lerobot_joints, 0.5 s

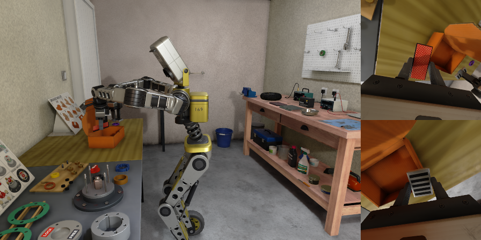R joints 104 27 -102 85 -77 86 -110, 492 -109 130, -1 0 -100, -24 -97 0, 51. L joints 116 56 -109 101 -67 69 -119, 476 204 172, 16 -34 -93, 30 -88 37, 41. Torso joints 386. Base. Camera -21 1435 514, 5 -97 -24, -100 -4 -1
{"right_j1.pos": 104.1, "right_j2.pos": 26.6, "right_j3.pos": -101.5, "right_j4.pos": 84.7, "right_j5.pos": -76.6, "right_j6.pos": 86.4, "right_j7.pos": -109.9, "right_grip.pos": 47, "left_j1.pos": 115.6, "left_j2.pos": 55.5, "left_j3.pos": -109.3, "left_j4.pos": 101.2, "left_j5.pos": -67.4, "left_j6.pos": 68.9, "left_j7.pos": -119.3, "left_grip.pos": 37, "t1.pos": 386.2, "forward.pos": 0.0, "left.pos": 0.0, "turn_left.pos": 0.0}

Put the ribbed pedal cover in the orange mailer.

{"right_j1.pos": 99.0, "right_j2.pos": 15.7, "right_j3.pos": -101.7, "right_j4.pos": 71.3, "right_j5.pos": -78.8, "right_j6.pos": 84.3, "right_j7.pos": -126.3, "right_grip.pos": 29, "left_j1.pos": 115.6, "left_j2.pos": 55.6, "left_j3.pos": -109.2, "left_j4.pos": 101.2, "left_j5.pos": -67.4, "left_j6.pos": 68.8, "left_j7.pos": -119.4, "left_grip.pos": 22, "t1.pos": 386.5, "forward.pos": 0.1, "left.pos": 0.0, "turn_left.pos": 0.0}
